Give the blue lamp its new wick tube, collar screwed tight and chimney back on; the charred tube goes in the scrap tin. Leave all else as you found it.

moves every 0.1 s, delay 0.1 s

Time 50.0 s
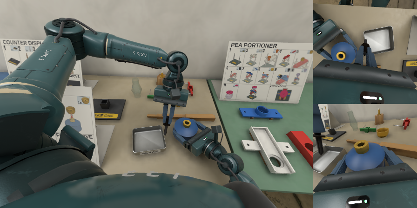C546 R530623331448524582584500554096e580611214 L507603320488592462405500530010e441536339 E532546

L471507495485519507500
L471506496485519508500
L478504497489515507500
L486503498493509505500
L493501499497504502500
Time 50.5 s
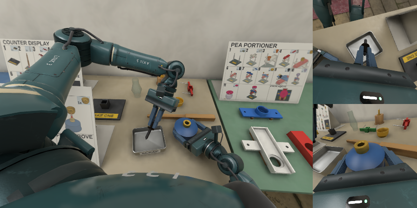C546 R530623331448524582584500554096e580611214 L494605318464578448418500558010e442541339 E532546

hold
hold
hold
L499507501
L499515502
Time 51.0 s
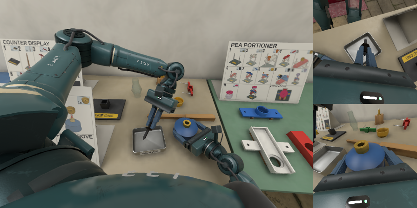C546 R530623331448524582584500554096e580611215 L493606318462577448419500559010e443541339 E532546

L499522501500501501500
L500526500
L500524500501500500500e505508500
L500518500e503504500
L500509500
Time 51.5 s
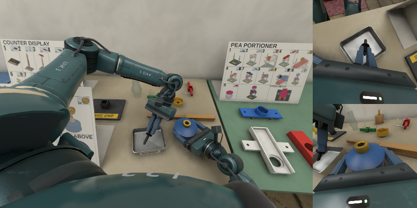C546 R530623331448524582584500554096e580611214 L492618319461576448420499559010e445547339 E532546

L500503500
hold
hold
L500500500500500500522
L500499500
hold
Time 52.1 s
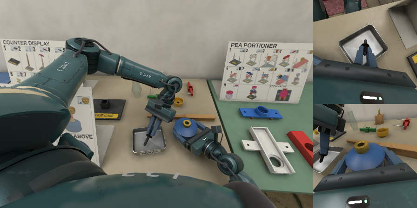C546 R530623331448524582584500554096e580611215 L492619319462577449420500559016e446547339 E532546

hold
hold
hold
hold
hold
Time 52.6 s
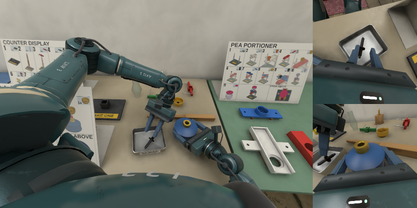C546 R530623331448524582584500554096e580611215 L492619319462577449420500559032e446547339 E532546

L500496500
L500489500
L500484502
L501482504501499499500
L503484512503498498500
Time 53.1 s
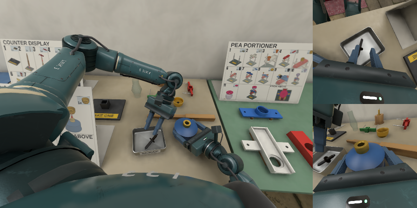C546 R530623331448524582584500554096e580611215 L492614319462577449420500559032e445545339 E532546

L504490523506497496500
L506494535509495493500
L508494545512493491500
L509494551515492491500
L510495553516492492500
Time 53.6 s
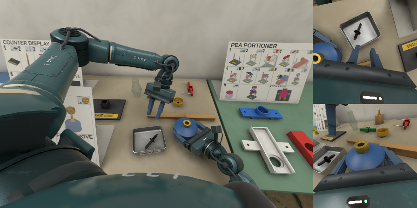C546 R530623331448524582584500554096e580611215 L496609336476588459414500552032e441541339 E532546

L509495553516493492500
L509495554516493492500e501492500
L509495554517492492500
L509495554517492493500
L508494551516493494500
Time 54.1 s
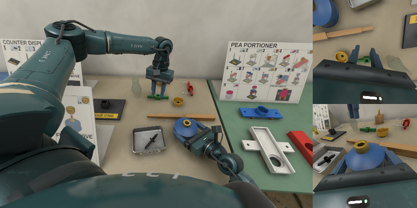C546 R530623331448524582584500554096e580611215 L500606365494599485408500539032e440537339 E532546

L508495547515494495500
L507496539513495496500
L505498530510496497500
L504498528510495497500
L506498535512494497500
